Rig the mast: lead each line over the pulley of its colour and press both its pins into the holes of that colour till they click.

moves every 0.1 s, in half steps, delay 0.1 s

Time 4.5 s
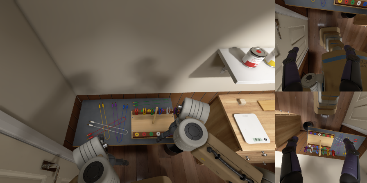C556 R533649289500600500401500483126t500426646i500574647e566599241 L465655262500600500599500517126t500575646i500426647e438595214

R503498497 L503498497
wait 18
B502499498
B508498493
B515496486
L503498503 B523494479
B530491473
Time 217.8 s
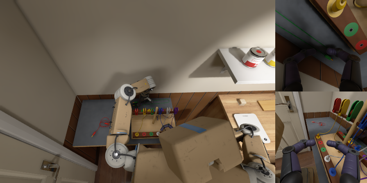C556 R529715316409529528530500595027t500478630i500522630e649694305 L505747388494600506432500426027t500522630i500479631e478655346

hold
hold
L499508497
L499520497
L500528496
L501528496t500494500i500505500
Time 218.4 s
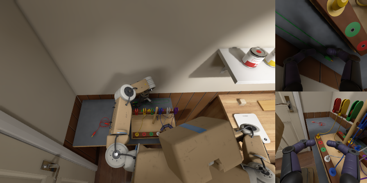C556 R529715316409529528530500595027t500478630i500522630e649694305 L505750388494600505432500426027t500522630i500479631e478657346

L501524498
L500520496i500505500
L499510497t500497500i500505500
Li500505500
Lt500498500i500505500
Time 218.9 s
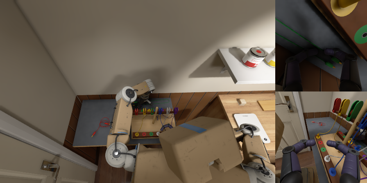C556 R529715316409529528530500595027t500478630i500522630e649694305 L505755388494600506433500426014t500515630i500485630e479660346

Lt500497500i500505500
Lt500497500i500505500
Lt500497501i500504501
Lt500497501i500504501
Lt500497501i500504501
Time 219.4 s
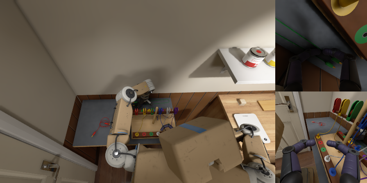C556 R529715316409529528530500595027t500478630i500522630e649694305 L505755388494600506433500426002t500511630i500492630e479660346

Lt500496500i500505500
Lt500496500i500505500
Lt500496500i500505500
L498500495t500496500i500505500
L498496495t500499499i500503498
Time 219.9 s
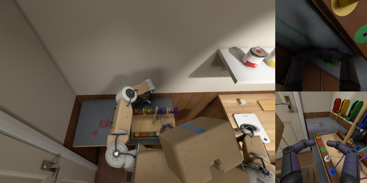C556 R529715316409529528530500595027t500478630i500522630e649694305 L505755388494600506433500426000t500508631i500495632e479660346

L498492495t500497497i500507496
L500484496t500496497
L499476497i500507496
L499472497
L499474497
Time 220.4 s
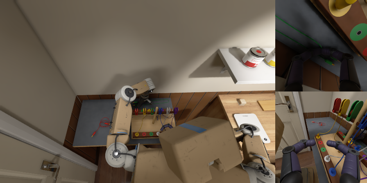C556 R529715316409529528530500595027t500478630i500522630e649694305 L505751388494600506432500426000t500508631i500495632e478658346

L500482496
hold
hold
hold
L495478496
L490456492
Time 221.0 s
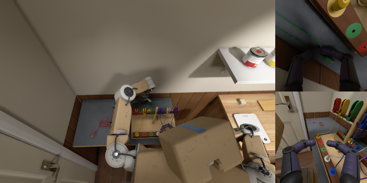C556 R529715316409529528530500595027t500478630i500522630e649694305 L505749387494600506432500426000t500508631i500495632e477656346

L487442490e487458495
L482436491
L474442490500504500500
L463452490500510500500
L452470492498518499500
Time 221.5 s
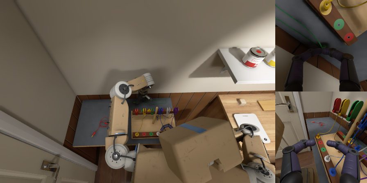C556 R529715316409529528530500595027t500478630i500522630e649694305 L500735386494600506431500428000t500508631i500495632e469645344

L446484494498524499500
L446492496498528499500
L446498496500528500500
L444498495499528502500
L444496495499530502500
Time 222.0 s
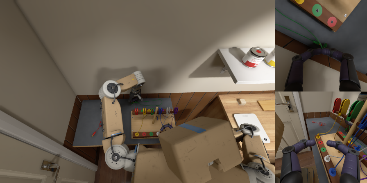C556 R528715316409529528530500595027t500478630i500522630e649694305 L485733385496600507415500447000t500508631i500495632e456642341

L446498496500530500500
L446498496500528500500
L444498495500528500500
L446496496500528500500
L446496496502528501500e460512486
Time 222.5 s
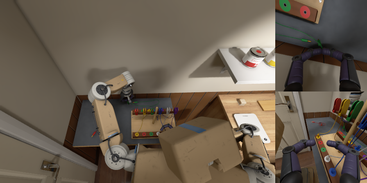C556 R528715316409529528530500595027t500478630i500522630e649694305 L472733385498600507405500469000t500508631i500495632e445642337

L446498494502528501500e458518486
L449506488502528501500
L454514480499528502500
L467526470499526502500e462526483
L479538460500524500500
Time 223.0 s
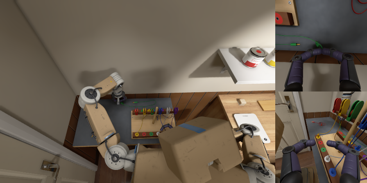C556 R528715316409530528530500595027t500478630i500522630e649694305 L458736381500600508400500496000t500508631i500495632e433646332

L488544454500524500500
L493542452502522501500
L496540451502514501500
L493540446e468534479
L493538446e473536481
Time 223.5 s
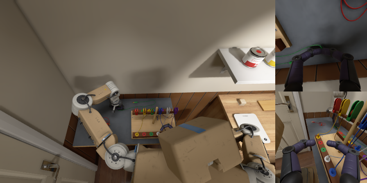C556 R528715316409530528530500595027t500478630i500522630e649694305 L456747371501600509401500511000t500508631i500495632e424653326

L493534446
L498524452
L501514460
L501502477t500500498i500501497
Lt500508499i500491499
